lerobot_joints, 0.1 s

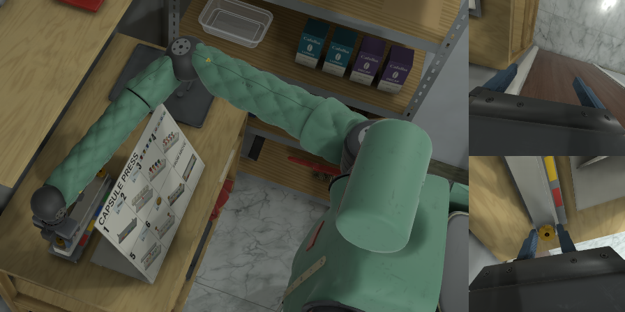R joints 81 26 -104 92 -99 72 167, 789 -20 80, 0 0 -100, -99 15 0, 38. L joints 68 38 -68 86 -108 96 -136, 887 233 208, 0 0 -100, 0 100 0, 110. Torso joints 770. Base. Camera 287 568 1635, 7 -54 -84, -96 -27 10
{"right_j1.pos": 81.4, "right_j2.pos": 26.0, "right_j3.pos": -104.5, "right_j4.pos": 91.6, "right_j5.pos": -99.3, "right_j6.pos": 71.7, "right_j7.pos": 166.7, "right_grip.pos": 35, "left_j1.pos": 68.0, "left_j2.pos": 38.1, "left_j3.pos": -68.3, "left_j4.pos": 86.0, "left_j5.pos": -108.2, "left_j6.pos": 95.9, "left_j7.pos": -136.4, "left_grip.pos": 100, "t1.pos": 769.6, "forward.pos": 0.0, "left.pos": 0.0, "turn_left.pos": 0.0}

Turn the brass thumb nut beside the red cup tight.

{"right_j1.pos": 81.5, "right_j2.pos": 26.0, "right_j3.pos": -104.6, "right_j4.pos": 91.7, "right_j5.pos": -99.2, "right_j6.pos": 71.6, "right_j7.pos": 163.5, "right_grip.pos": 40, "left_j1.pos": 68.0, "left_j2.pos": 38.1, "left_j3.pos": -68.3, "left_j4.pos": 85.9, "left_j5.pos": -108.2, "left_j6.pos": 95.8, "left_j7.pos": -136.5, "left_grip.pos": 100, "t1.pos": 769.6, "forward.pos": 0.0, "left.pos": 0.0, "turn_left.pos": 0.0}
